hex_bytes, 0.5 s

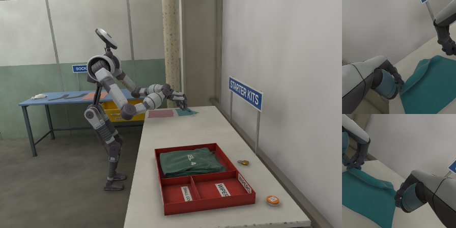R 98 671 2349, 32 95 4, 94 -32 13, 0, tips 21 51 152, 30 64 155, 6 62 154. L 105 675 2561, 33 94 -3, -94 33 6, 0, tips 23 -53 151, 30 -70 154, 6 -65 151. Base. Camera 1539, -1 29 96, 100 4 0

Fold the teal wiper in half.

8037F8801800800800FFF7E27428378158948327FB832818800800800800800800FFF800800800800800800800800800800800800
